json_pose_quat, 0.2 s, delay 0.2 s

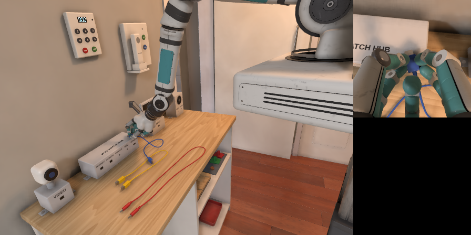R 713 142 86, 66 25 -71, -32 -76 -56, 25, tips 0 -20 146, 19 -6 147, 14 14 148, 13 -17 94, -12 -9 149. Base. Camera -38 570 512, 67 -63 -39, -71 -70 -9
{"arm": {"position": [0.713, 0.142, 0.086], "rotation": [0.229, -0.887, 0.261, -0.303], "gripper": 0.025, "thumb": [0.000, -0.020, 0.146], "index": [0.019, -0.006, 0.147], "middle": [0.014, 0.014, 0.148], "ring": [0.013, -0.017, 0.094], "little": [-0.012, -0.009, 0.149]}, "base": [0.000, 0.000, 0.000]}

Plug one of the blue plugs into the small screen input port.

{"arm": {"position": [0.711, 0.140, 0.080], "rotation": [0.243, -0.886, 0.250, -0.307], "gripper": 0.033, "thumb": [0.000, -0.021, 0.146], "index": [0.019, -0.007, 0.147], "middle": [0.014, 0.030, 0.149], "ring": [0.013, -0.017, 0.093], "little": [-0.026, -0.016, 0.149]}}
